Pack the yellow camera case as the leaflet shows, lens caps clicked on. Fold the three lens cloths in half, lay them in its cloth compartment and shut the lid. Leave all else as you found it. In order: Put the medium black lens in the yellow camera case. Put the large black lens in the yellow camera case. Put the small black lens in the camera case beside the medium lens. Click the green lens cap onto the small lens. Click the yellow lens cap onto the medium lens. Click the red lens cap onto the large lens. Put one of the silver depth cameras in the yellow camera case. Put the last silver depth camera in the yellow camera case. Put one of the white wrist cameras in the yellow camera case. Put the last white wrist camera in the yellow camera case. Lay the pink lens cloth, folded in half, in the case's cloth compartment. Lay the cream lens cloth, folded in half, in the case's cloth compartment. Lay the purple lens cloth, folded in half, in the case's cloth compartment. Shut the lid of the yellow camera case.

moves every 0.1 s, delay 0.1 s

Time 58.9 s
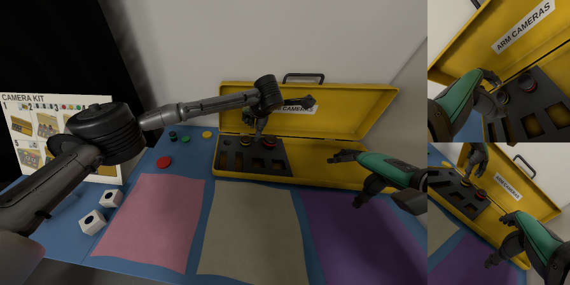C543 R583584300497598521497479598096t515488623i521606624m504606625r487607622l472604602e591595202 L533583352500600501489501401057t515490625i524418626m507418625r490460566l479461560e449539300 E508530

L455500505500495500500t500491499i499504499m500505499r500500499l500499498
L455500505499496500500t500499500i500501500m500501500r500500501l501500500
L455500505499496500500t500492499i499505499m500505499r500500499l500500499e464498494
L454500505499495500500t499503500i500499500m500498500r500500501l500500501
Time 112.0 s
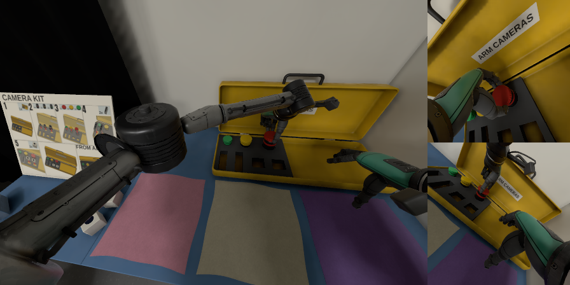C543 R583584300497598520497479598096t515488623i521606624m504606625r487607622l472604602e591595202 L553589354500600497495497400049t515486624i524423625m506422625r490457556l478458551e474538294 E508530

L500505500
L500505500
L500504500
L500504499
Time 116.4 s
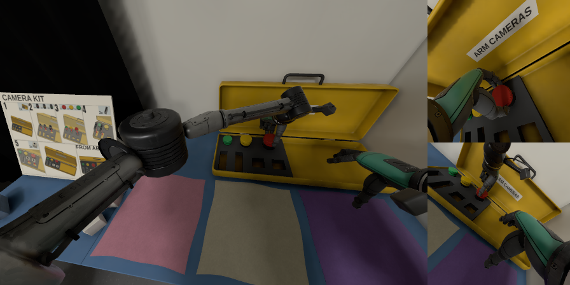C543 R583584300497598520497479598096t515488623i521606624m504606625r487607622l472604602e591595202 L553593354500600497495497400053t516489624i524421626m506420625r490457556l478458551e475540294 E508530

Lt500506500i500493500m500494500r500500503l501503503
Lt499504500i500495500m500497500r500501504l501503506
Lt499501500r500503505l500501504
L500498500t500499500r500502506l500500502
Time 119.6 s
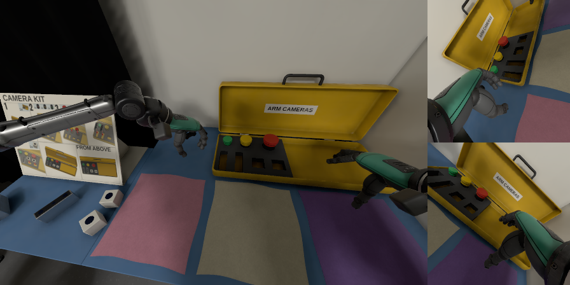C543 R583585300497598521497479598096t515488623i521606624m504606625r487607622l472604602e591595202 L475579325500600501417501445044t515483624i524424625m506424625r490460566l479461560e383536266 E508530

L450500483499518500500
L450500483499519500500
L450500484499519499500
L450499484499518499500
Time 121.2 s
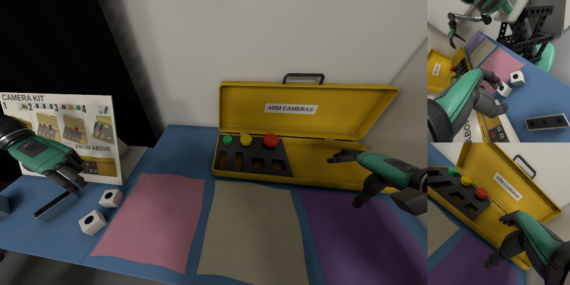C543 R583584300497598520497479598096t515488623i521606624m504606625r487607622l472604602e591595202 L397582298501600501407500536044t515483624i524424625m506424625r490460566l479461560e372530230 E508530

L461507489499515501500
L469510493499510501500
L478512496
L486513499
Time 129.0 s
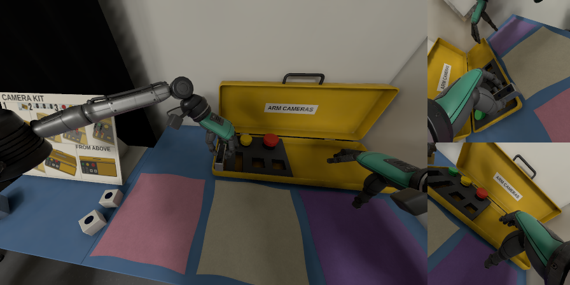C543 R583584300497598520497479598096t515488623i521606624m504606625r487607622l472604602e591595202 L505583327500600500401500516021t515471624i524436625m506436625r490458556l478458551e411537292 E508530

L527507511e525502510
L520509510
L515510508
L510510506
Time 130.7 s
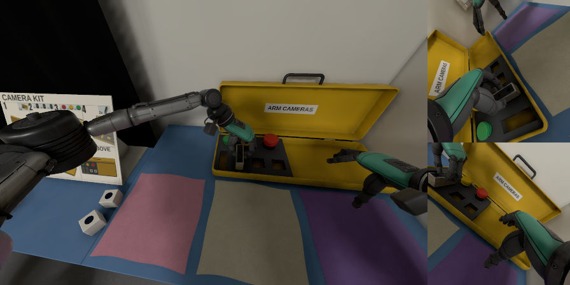C543 R583584300497598520497479598096t515488623i521606624m504606625r487607622l472604602e591595202 L519593334500600502401500513021t515471624i524436625m506436625r490458556l478458551e425542297 E508530

L500505500
L500506499
L500507499
L500508500
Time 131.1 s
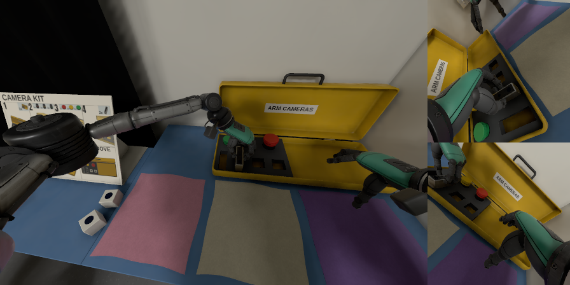C543 R583584300497598520497479598096t515488623i521606624m504606625r487607622l472604602e591595202 L520596334500600502401500513021t515471624i524436625m506435625r490457556l478458551e425543297 E508530

L500507500
L500504500
hold
hold
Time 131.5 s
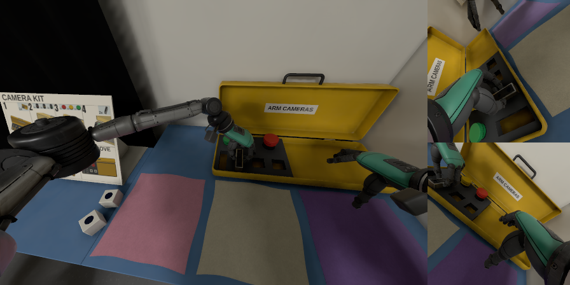C543 R583584300497598520497479598096t515488623i521606624m504606625r487607622l472604602e591595202 L520599334500600502401500514021t515471624i524436625m506435625r490457556l478458551e426544297 E508530

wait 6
Lt501484495i499509497m500507497
Lt500495499i499503499m500503499
Lt500501500i500499500m500499500
Lt500501500i500498500m500499500
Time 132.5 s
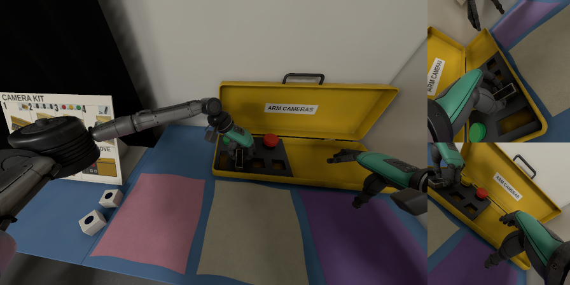C543 R583584300497598520497479598096t515488623i521606624m504606625r487607622l472604602e591595202 L520599334500600502401500513021t515472624i524436625m506435625r490457556l478458551e426544297 E508530

Lt500501500i500498500m500498500
Lt500502500i500498500m500498500
Lt500505500i500495500m500495500r500501501l500501501
Lt500505500m500495500r500502504
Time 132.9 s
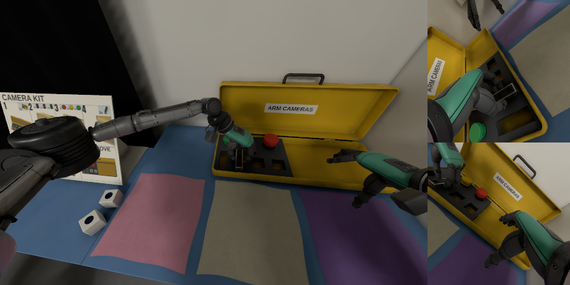C543 R583584300497598520497479598096t515488623i521606624m504606625r487607622l472604602e591595202 L520599334500600502401500513026t515474624i523433625m506433625r490457556l478458551e426544297 E508530

Li500496500r500501503l501502505
Lr500501507l501501504
hold
Ll501502503
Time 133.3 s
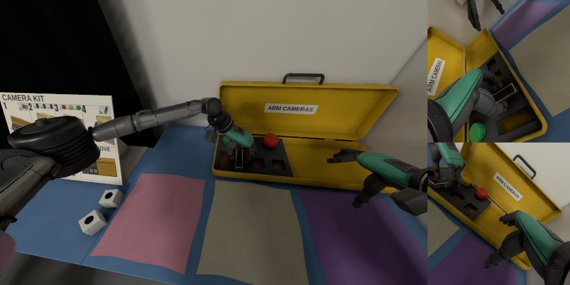C543 R583584300497598520497479598096t515488623i521606624m504606625r487607622l472604602e591595202 L520599334500600502401500513036t515479624i524428625m506428625r490459560l479460555e426544297 E508530

Lr500500502l501501503
Lr500500502
hold
L500499500l500500501
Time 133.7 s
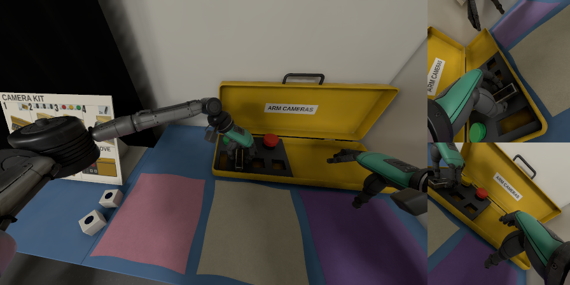C543 R583584300497598520497479598096t515488623i521606624m504606625r487607622l472604602e591595202 L520599334500600502401500513036t515479624i524428625m506428625r490459565l479461558e426544297 E508530

L500493500l500500501
L499487500
L497483498e496490500
L494484497e493489499
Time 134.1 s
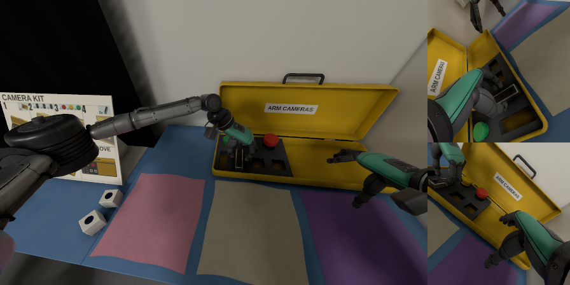C543 R583584300497598520497479598096t515488623i521606624m504606625r487607622l472604602e591595202 L519596334500600502401500513036t515479624i524428625m506428625r490459566l479461559e425543297 E508530

L489484495
L484486493
L480485491
L477486490
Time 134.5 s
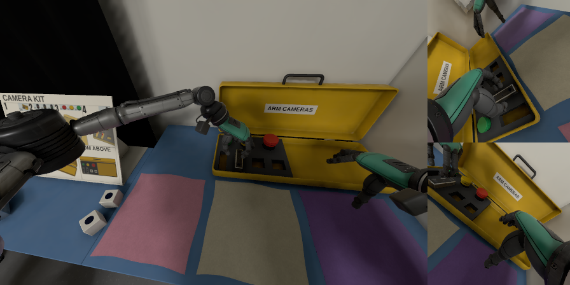C543 R583585300497598520497479598096t515488623i521606624m504606625r487607622l472604602e591595202 L514589332500600502401500513036t515479624i524428625m506428625r490459566l479461559e420540296 E508530

L474487489
L471489489499499500500t500503500i500497500m500496500
L466492488499496500500t500506500i500493500m500493500
L461495487499494500500e463494477
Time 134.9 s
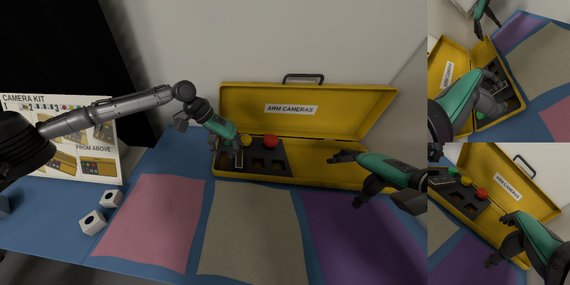C543 R583585300497598520497479598096t515488623i521606624m504606625r487607622l472604602e591595202 L503584327500600502401500512039t515480624i524427625m506426625r490459566l479461559e410538291 E508530

L457497487500492500500
L455498487500492500500
L454499486499492500500
L454500486499492501500
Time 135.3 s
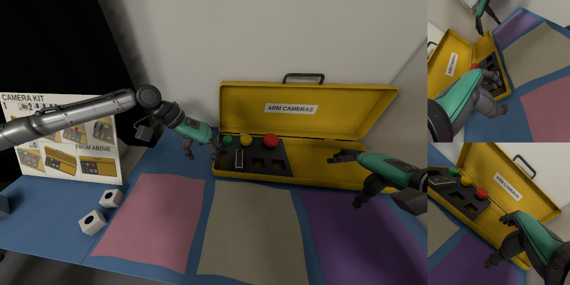C543 R583584300497598521497479598096t515488623i521606624m504606625r487607622l472604602e591595202 L485583321501600502400501501049t515485624i524421625m506421625r490459566l479461559e394536279 E508530

L454500486499491501500
L454499487499491500500
L454499487499492500500
L454499486499492500500
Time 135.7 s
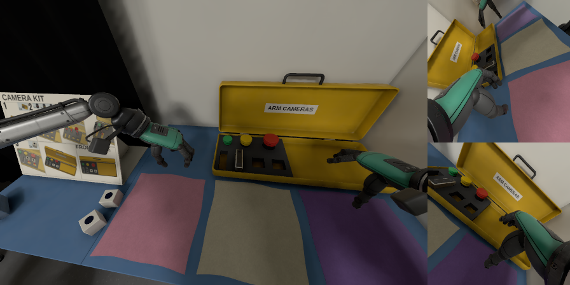C543 R583584300497598521497479598096t515488623i521606624m504606625r487607622l472604602e591595202 L465583315500600502401501488049t515485624i524421625m506421625r490459566l479461559e381535262 E508530

L454499486499492500500
L454500486499492500500
L454500486499492500500
L454499487499492500500e493495454
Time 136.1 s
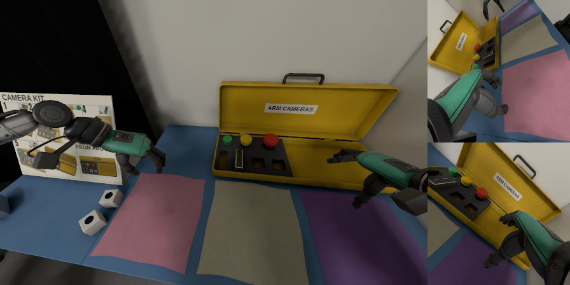C543 R583584300497598520497479598096t515488623i521606624m504606625r487607622l472604602e591595202 L446583309500600501403501476049t515485624i524421625m506421625r490459566l479461559e373532242 E508530

L455499487499492500500e497497457
L455499487499492500500e500497460
L454500487499492501500e502497462
L453500488499492501500e503498464
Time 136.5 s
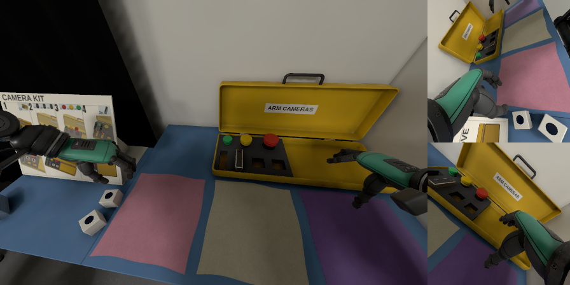C543 R583584300497598520497479598096t515488623i521606624m504606625r487607622l472604602e591595202 L427582303501600501406501465049t515485624i524421625m506421625r490459566l479461559e372530223 E508530

L452500490500492500500
L451499493500492500500
L451501495499492500500
L451500496499492500500
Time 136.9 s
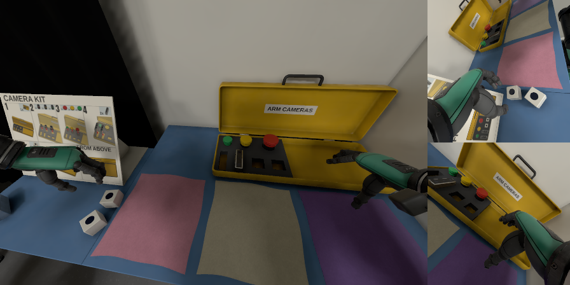C543 R583585300497598521497479598096t515488623i521606624m504606625r487607622l472604602e591596202 L407583300501600501411501454049t515485624i524421625m506421625r490459566l479461559e374530211 E508530

L451501496500492501500
L451501496500492501500
L450501496500492500500e501504497
L450500496500492500500
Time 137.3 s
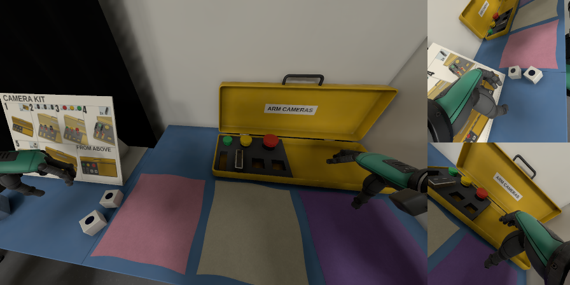C543 R583585300497598521497479598096t515488623i521606624m504606625r487607622l472604602e591596202 L386583298500600501417501444049t515485624i524421625m506421625r490459566l479461559e375530206 E508530

L451500497500492501500
L451500497500492501500
L451501496500492500500
L451501496500492500500
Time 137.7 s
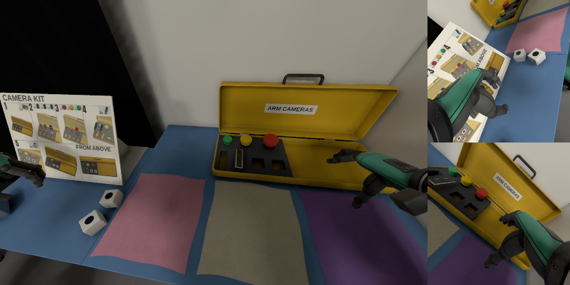C543 R583584300497598521497479598096t515488623i521606624m504606625r487607622l472604602e591595202 L365583296501600501425501434049t515485624i524421625m506421625r490459566l479461559e375530206 E508530

L451500497499492501500
L452500497499492501500
L454502497500492501500
L458504498500492501500
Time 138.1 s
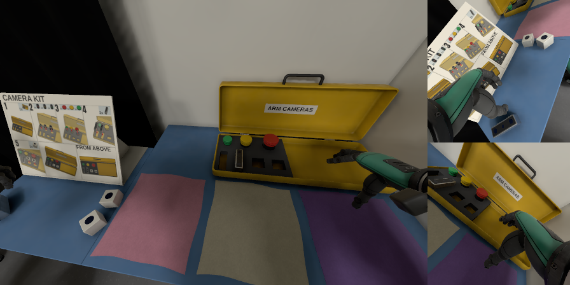C543 R583584300497598521497479598096t515488623i521606624m504606625r487607622l472604602e591595202 L344583294501600500433501426049t515485624i524421625m506421625r490459566l479461559e373531212 E508530

L466507500500495501500
L473510501
L480512502
L485514502
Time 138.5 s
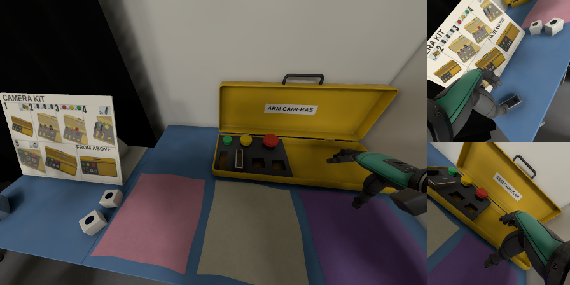C543 R583584300497598521497479598096t515488623i521606624m504606625r487607622l472604602e591595202 L330587293501600500437501422049t515485624i524421625m506421625r490459566l479461559e372532220 E508530

L491514502
L495514501
L497514500
L499513500
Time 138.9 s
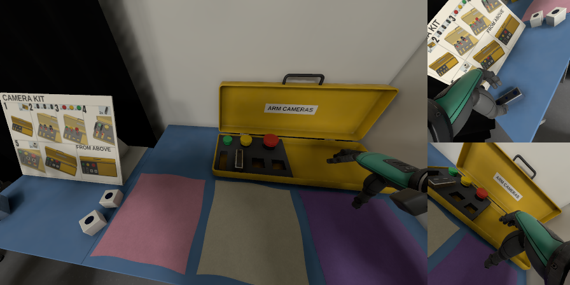C543 R583584300497598520497479598096t515488623i521606624m504606625r487607622l472604602e591595202 L327593294500600500437500422049t515485624i524421625m506421625r490459566l479461559e372533226 E508530

hold
L500502500
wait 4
L501500500
hold
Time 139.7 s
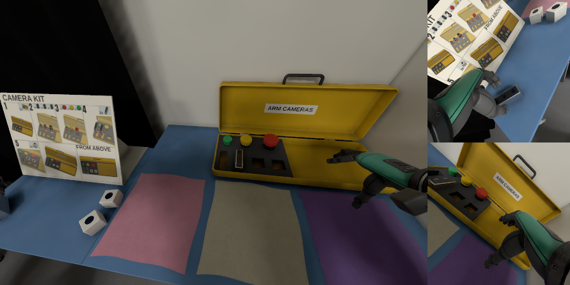C543 R583584300497598520497479598096t515488623i521606624m504606625r487607622l472604602e591595202 L326596294500600500437500422049t515485624i524421625m506421625r490459566l479461559e372534227 E508530

L500500500
hold
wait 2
L500503499500499500500
L500506498500498500500
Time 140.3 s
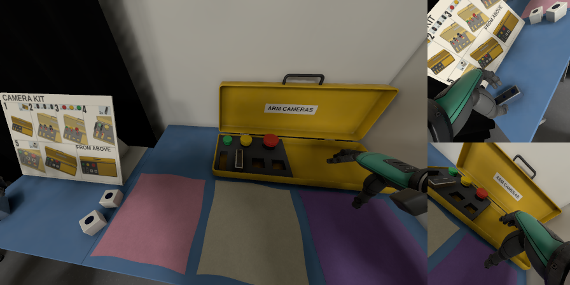C543 R583584300497598520497479598096t515488623i521606624m504606625r487607622l472604602e591595202 L327596294500600500437500422049t515485624i524421625m506421625r490459566l479461559e372534227 E508530

L500507498
L500507499
L500508500
L500508500
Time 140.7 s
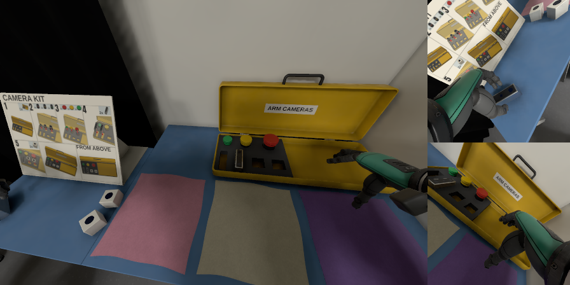C543 R583584300497598520497479598096t515488623i521606624m504606625r487607622l472604602e591595202 L327599293500600500439500421049t515485624i524421625m506421625r490459566l479461559e372534227 E508530

L500505500
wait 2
Lt500496500i500502500m500503500
Lt500494500i500505500m500505500
hold
